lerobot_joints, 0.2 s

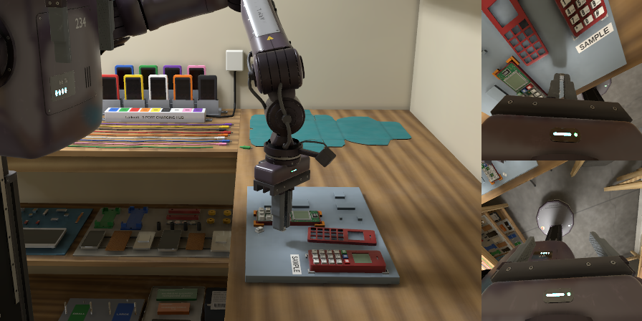R joints 170 40 -100 133 -73 73 -170, 229 -106 401, 0 0 -100, 0 -100 0, 110. L joints 108 28 -125 102 -61 10 -43, 469 135 56, 0 0 -100, -41 -91 0, 8. Torso joints 699. Base. Camera 697 -893 530, -27 91 -32, 96 29 0
{"right_j1.pos": 169.6, "right_j2.pos": 39.6, "right_j3.pos": -99.8, "right_j4.pos": 133.0, "right_j5.pos": -73.1, "right_j6.pos": 72.6, "right_j7.pos": -170.2, "right_grip.pos": 100, "left_j1.pos": 107.7, "left_j2.pos": 28.5, "left_j3.pos": -124.9, "left_j4.pos": 102.1, "left_j5.pos": -61.3, "left_j6.pos": 9.9, "left_j7.pos": -42.6, "left_grip.pos": 7, "t1.pos": 699.4, "forward.pos": 0.0, "left.pos": 0.0, "turn_left.pos": 0.0}

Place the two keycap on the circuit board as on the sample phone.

{"right_j1.pos": 169.5, "right_j2.pos": 39.5, "right_j3.pos": -99.8, "right_j4.pos": 133.0, "right_j5.pos": -73.0, "right_j6.pos": 72.5, "right_j7.pos": -170.1, "right_grip.pos": 100, "left_j1.pos": 111.0, "left_j2.pos": 36.3, "left_j3.pos": -129.5, "left_j4.pos": 106.8, "left_j5.pos": -60.0, "left_j6.pos": 8.6, "left_j7.pos": -73.1, "left_grip.pos": 5, "t1.pos": 699.5, "forward.pos": -0.1, "left.pos": -0.3, "turn_left.pos": 0.0}
